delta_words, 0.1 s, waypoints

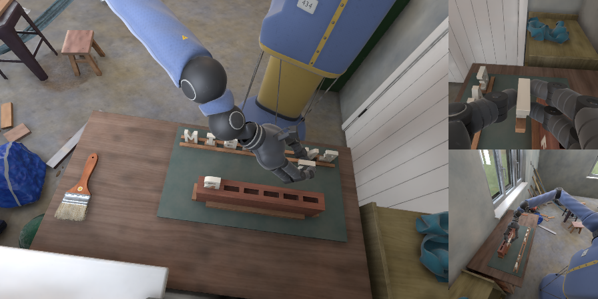R 258 552 244, 83 55 -10, -12 0 -99, 9, tips 0 -16 176, 15 15 177, -15 15 178. Base. Camera 736, 8 89 45, 100 -8 0

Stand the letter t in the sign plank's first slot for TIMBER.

R right 25 down 1 near 50 ccw 1 close 9t500514494i500489495m500488495 B501500500
